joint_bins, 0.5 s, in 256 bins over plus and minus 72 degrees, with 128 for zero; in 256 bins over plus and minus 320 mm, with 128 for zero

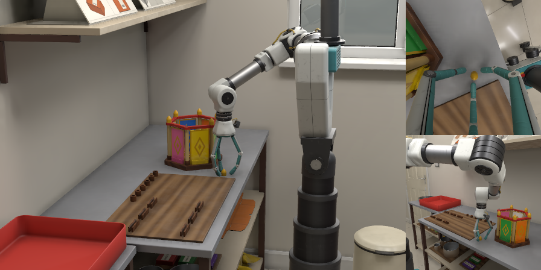R joints 90 74 -119 107 -101 60 90, 395 -356 15, 0 0 -100, -59 80 0, 42, tips 0 -27 199, 24 14 199, -24 14 200. Torso joints 359. Base. Camera -195 1854 793, 28 -92 -27, -96 -29 -1

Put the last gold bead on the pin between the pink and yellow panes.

128 128 128 128 128 128 129 41 128 132 128 125 126 128 132 126 128 128 128 128 128
